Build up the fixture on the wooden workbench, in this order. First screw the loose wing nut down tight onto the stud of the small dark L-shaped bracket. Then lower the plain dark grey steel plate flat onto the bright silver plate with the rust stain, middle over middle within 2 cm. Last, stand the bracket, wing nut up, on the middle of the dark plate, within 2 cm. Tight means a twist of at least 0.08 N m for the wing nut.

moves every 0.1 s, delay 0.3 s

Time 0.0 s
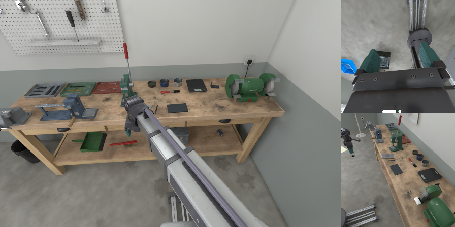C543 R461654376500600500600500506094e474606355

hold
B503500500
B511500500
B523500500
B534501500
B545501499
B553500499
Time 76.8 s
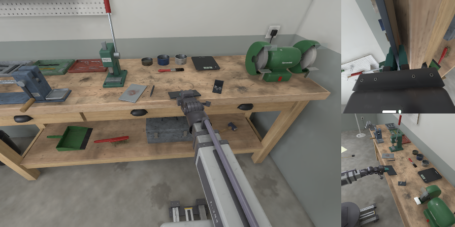C543 R516621414486532594504595468008e527606343

R500466499e501476497
R500469499e501477498
R500470499500500499500e501477499
R501472499e501477499
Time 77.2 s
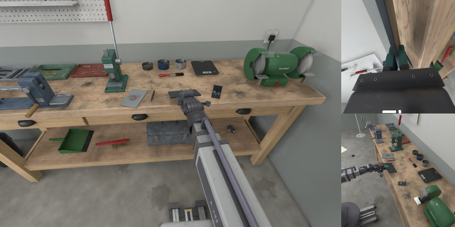C543 R516620414486530594504595470008e527606343

R501477499e501476500
R500486499e500485501
hold
hold
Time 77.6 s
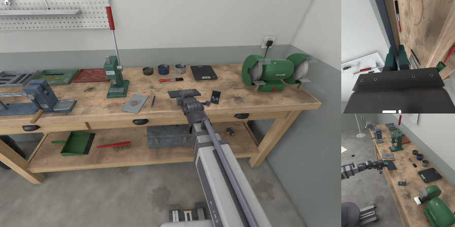C543 R517620414486530594505595471008e527604343

hold
hold
R491498502501495500500
R480500504500490500500
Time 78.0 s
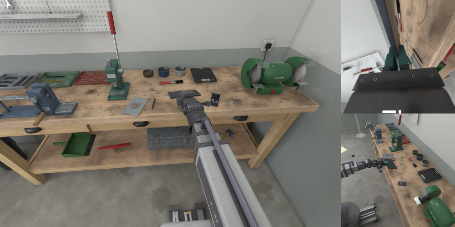C543 R516621414486531594505595469008e527606343

R470501506499485499500
R464502507499482499500
R461501508499481499500
R460502508499481499500
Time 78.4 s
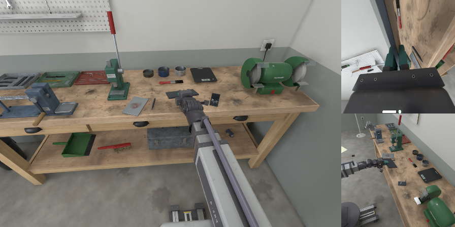C543 R511621415478532592508595469008e526606346

R460502507499480499500
R460502507499480499500
R461501507499480499500
R461502506499481498500
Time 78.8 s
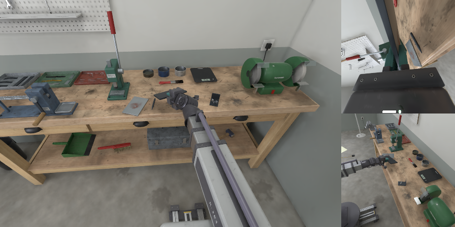C543 R495623418455536581518593469008e522606355

R461502506499480498500
R460502506499480498500
R462501506499480498500
R462501506499481498500
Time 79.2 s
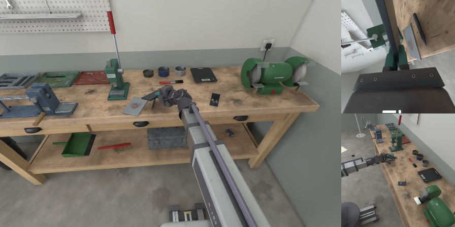C543 R481625421437539567527592472008e517606364

R462501506500480498500
R463502506500481499500
R470501505500484499500
R478499503500488500500
